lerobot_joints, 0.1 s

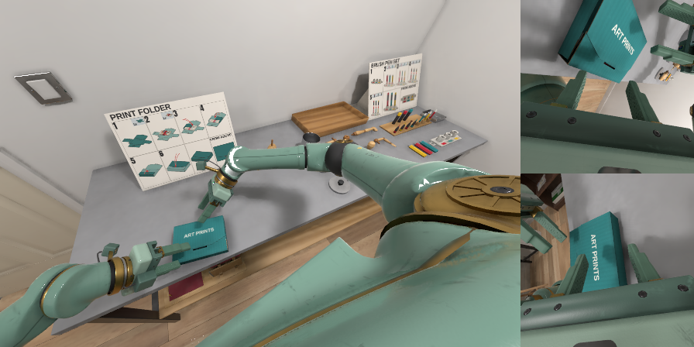R joints 60 34 -77 87 121 -58 161, 458 -30 73, -9 76 -64, 90 -22 -38, 60. L joints 52 52 -80 119 -117 44 -126, 362 70 75, 7 -72 -69, 13 -68 72, 60. Torso joints 349. Base. Camera 127 -42 582, 55 -35 -76, -54 -84 0
{"right_j1.pos": 59.5, "right_j2.pos": 34.3, "right_j3.pos": -76.7, "right_j4.pos": 87.3, "right_j5.pos": 120.5, "right_j6.pos": -58.2, "right_j7.pos": 160.6, "right_grip.pos": 55, "left_j1.pos": 51.9, "left_j2.pos": 52.0, "left_j3.pos": -80.0, "left_j4.pos": 118.9, "left_j5.pos": -117.3, "left_j6.pos": 43.9, "left_j7.pos": -126.2, "left_grip.pos": 54, "t1.pos": 348.9, "forward.pos": 0.0, "left.pos": 0.0, "turn_left.pos": 0.0}

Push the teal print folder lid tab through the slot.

{"right_j1.pos": 58.3, "right_j2.pos": 42.3, "right_j3.pos": -76.2, "right_j4.pos": 99.7, "right_j5.pos": 109.1, "right_j6.pos": -49.9, "right_j7.pos": 161.9, "right_grip.pos": 60, "left_j1.pos": 50.6, "left_j2.pos": 57.9, "left_j3.pos": -77.1, "left_j4.pos": 124.4, "left_j5.pos": -121.6, "left_j6.pos": 43.1, "left_j7.pos": -117.4, "left_grip.pos": 59, "t1.pos": 349.0, "forward.pos": 0.1, "left.pos": 0.0, "turn_left.pos": 0.0}
